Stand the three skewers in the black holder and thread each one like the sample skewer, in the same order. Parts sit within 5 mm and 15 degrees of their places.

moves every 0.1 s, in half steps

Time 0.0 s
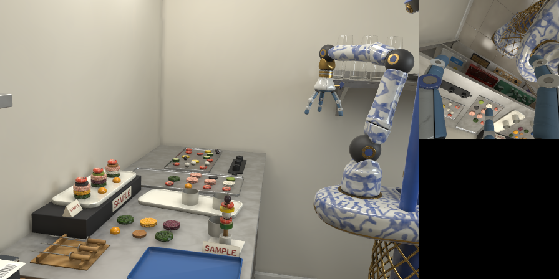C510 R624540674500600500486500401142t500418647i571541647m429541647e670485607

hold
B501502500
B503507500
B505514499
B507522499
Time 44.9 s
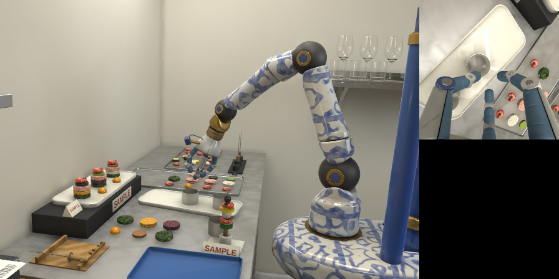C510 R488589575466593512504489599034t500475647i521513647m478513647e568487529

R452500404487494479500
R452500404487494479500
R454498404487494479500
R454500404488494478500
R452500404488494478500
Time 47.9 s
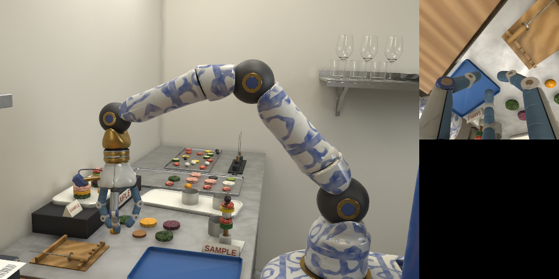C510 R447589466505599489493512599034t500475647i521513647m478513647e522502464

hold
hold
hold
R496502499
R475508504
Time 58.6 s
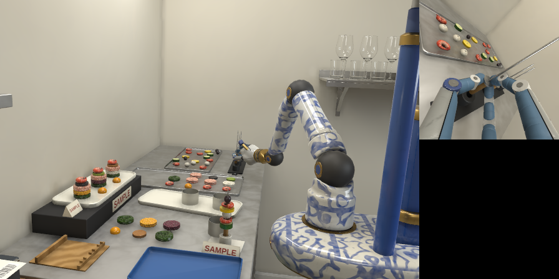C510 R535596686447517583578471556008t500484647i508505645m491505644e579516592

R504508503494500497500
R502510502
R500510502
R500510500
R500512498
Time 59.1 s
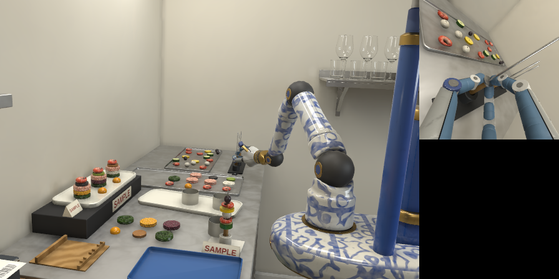C510 R535599686447519582577472557008t500484647i508505645m491505644e579517592

R500512500
R500510500
R500510500
R500512500
R500512500
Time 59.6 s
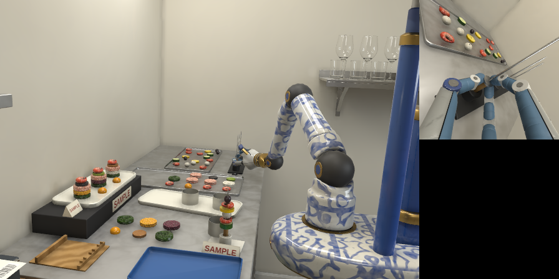C510 R535602686447519582577472557008t500484647i509505645m491505644e579519594

R500510498
R500510498
hold
R500502500
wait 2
Rt500512494i496494497m503494497
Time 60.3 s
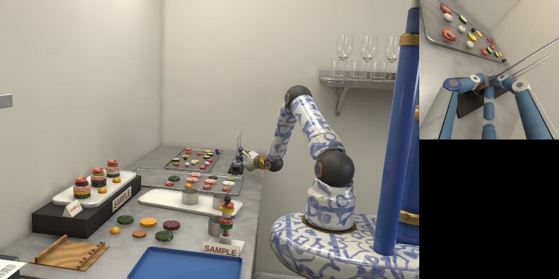C510 R535604686447519582577472557008t500484647i509505645m491505644e578521595

Rt500503499i499498500m501498500
Rt500499500i501500500m499500500
Rt500499500i501500500m499500500
Rt500498499i502501499m498501499
Rt500498499i502501499m497501499
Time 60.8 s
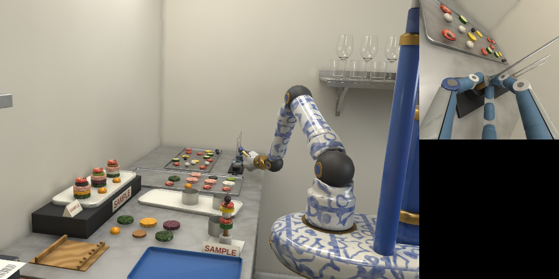C510 R535604686447519582577472557013t500481647i510506646m490506644e578521595

Rt500495500i508504500m493503501
Rt500496500i509504501m493503502
Rt500498500i507503501m494503502
Rt500501500i503502501
R504496491498500500500t500498500i504503501m495503501
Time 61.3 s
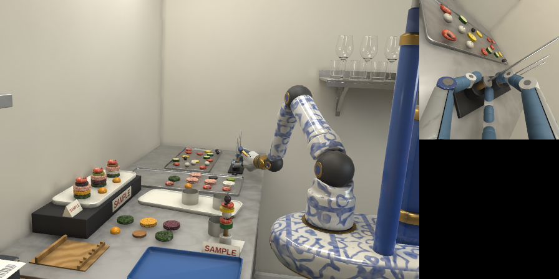C510 R535604686447519582577472557027t500477647i519510646m482510646e578521595

R518488465496500497500t500493500i507505501m492505501
R521476439495500495500i507504500
R493466424484502489500
R462460418475502483500
R446456417469500480500
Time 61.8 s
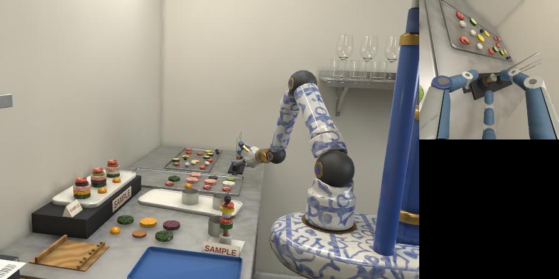C510 R534597670450532580576472559043t500470647i526515647m475515647e578505582

R441456418467500480500
R439456418467500480500
R439458420467502480500
R439458420467502480500
R437458420467500480500
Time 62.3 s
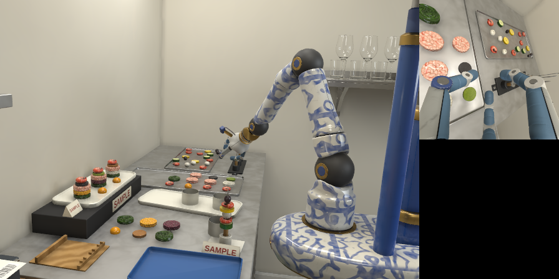C510 R518587647459564566572478566044t500470647i526515647m474515647e574490556

R437456422467500480500
R435456421467500480500
R437456422467502480500
R440456424469502478500e479502480
R438456424469502478500
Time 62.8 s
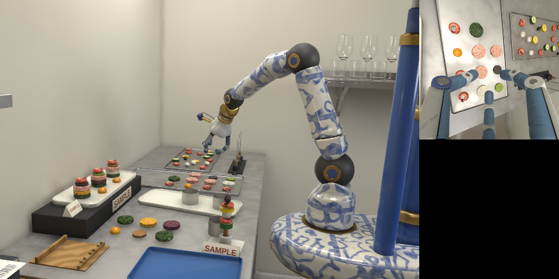C510 R503577627472585545569485571044t500470647i526515647m474515647e566488541

R438458424467502480500
R437460422467500480500
R436460424467500480500
R434460423467502480500
R440462426469502480500
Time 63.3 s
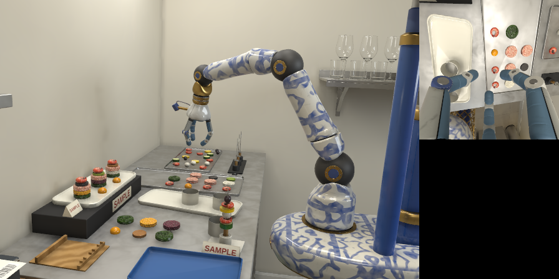C510 R484564602492599514567495574044t500470647i526515647m474515647e554494543

R450470438474500485500
R463478457482500489500
R481490478489500494500
R495498495
hold
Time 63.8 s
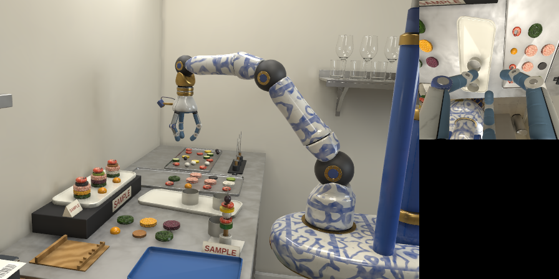C510 R477559592500600500567500574044t500470647i526515647m474515647e544500546

hold
hold
R500500500
B500498500
B500494500
B500489500
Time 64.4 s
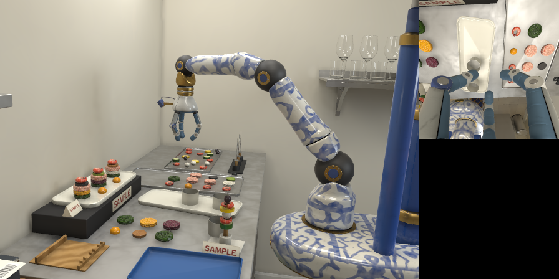C510 R477559593500600500567500574044t500470647i526515647m474515647e544500547

B501483500
B501478500
B501473500
B501468500
B501463500
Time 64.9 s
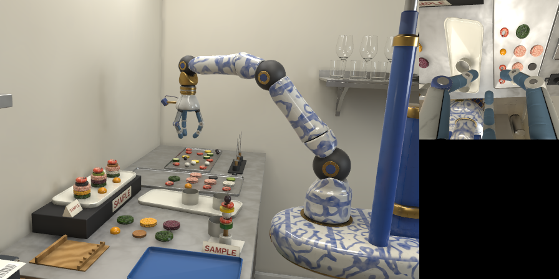C510 R479559606500600500567500574044t500470647i526515647m474515647e546500560

B501459500
B501456501
B501452501
B501449500
B501447500
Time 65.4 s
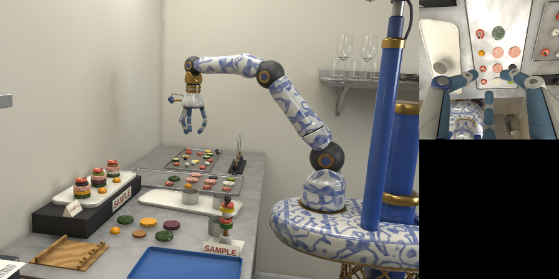C510 R483559631500600500567500574044t500470647i526515647m474515647e550500586

B501445500
B501442500
B502440500
B502440500
B501439501
